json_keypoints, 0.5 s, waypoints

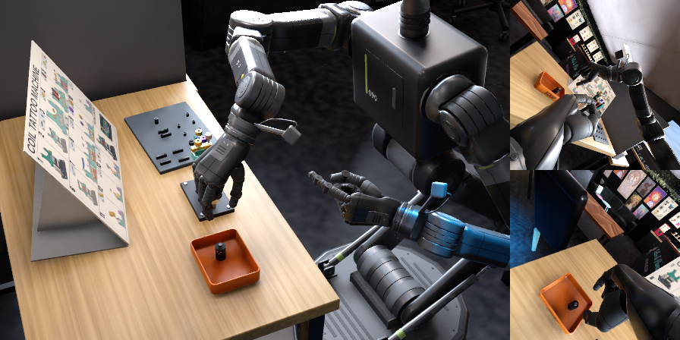R 577 178 978, 3 1 -100, 95 30 4, 25, tips 15 19 124, 15 75 125, 6 43 74, -10 40 66, -22 39 59. L 335 199 996, 0 -99 14, -100 0 -2, 0, tips 33 -78 95, 29 -110 121, 6 -40 64, -10 -38 59, -22 -38 54. Base. Camera 916 1040 1798, -34 -71 -62, -90 43 0
{"right": {"points": [573.2, 176.1, 1097.9, 555.7, 170.9, 977.2, 598.6, 184.6, 978.8], "thumb": [14.9, 19.1, 124.3], "index": [14.9, 74.7, 125.1], "middle": [6.4, 43.4, 74.2], "ring": [-9.7, 39.9, 65.7], "little": [-21.6, 39.4, 59.4]}, "left": {"points": [335.0, 318.2, 980.1, 325.0, 199.3, 996.2, 345.0, 199.3, 996.5], "thumb": [33.0, -77.7, 94.5], "index": [28.7, -109.9, 121.4], "middle": [5.6, -39.9, 64.4], "ring": [-9.7, -37.8, 58.9], "little": [-22.2, -37.6, 54.4]}, "base": [0.0, 0.0, 0.000]}

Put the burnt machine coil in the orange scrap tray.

{"right": {"points": [500.0, 150.6, 1208.1, 470.6, 141.4, 1087.1, 536.1, 162.5, 1089.2], "thumb": [14.9, 3.1, 124.3], "index": [14.9, 90.7, 125.1], "middle": [6.4, 43.4, 74.3], "ring": [-9.8, 40.6, 65.3], "little": [-21.4, 38.7, 58.7]}, "left": {"points": [335.0, 318.1, 980.1, 325.0, 199.2, 996.1, 345.0, 199.2, 996.4], "thumb": [33.0, -77.6, 95.1], "index": [28.3, -109.8, 121.4], "middle": [5.6, -40.0, 64.3], "ring": [-9.7, -37.1, 58.9], "little": [-22.0, -38.0, 54.1]}, "base": [0.0, -0.1, 0.000]}
